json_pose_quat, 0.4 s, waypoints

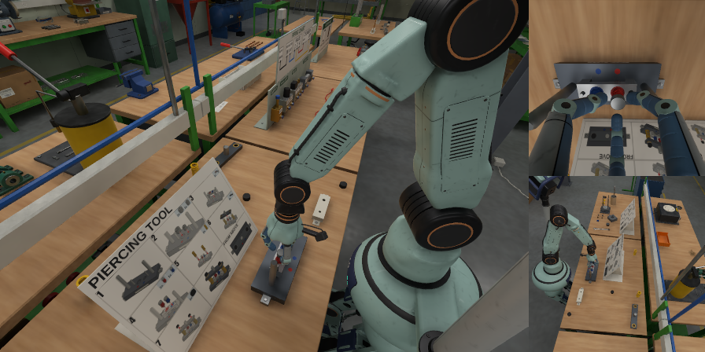R 289 94 105, 0 0 -100, 52 86 0, 33, tips 0 -24 147, 21 12 147, -21 12 146. Base. Camera 212 471 704, 26 -71 -66, -93 -37 4
{"arm": {"position": [0.289, 0.094, 0.105], "rotation": [0.002, -0.267, -0.964, 0.001], "gripper": 0.033, "thumb": [0.000, -0.024, 0.147], "index": [0.021, 0.012, 0.147], "middle": [-0.021, 0.012, 0.146]}, "base": [0.000, 0.000, 0.000]}

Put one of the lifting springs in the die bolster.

{"arm": {"position": [0.292, 0.095, 0.262], "gripper": 0.032, "thumb": [0.000, -0.025, 0.147], "index": [0.022, 0.012, 0.147]}}
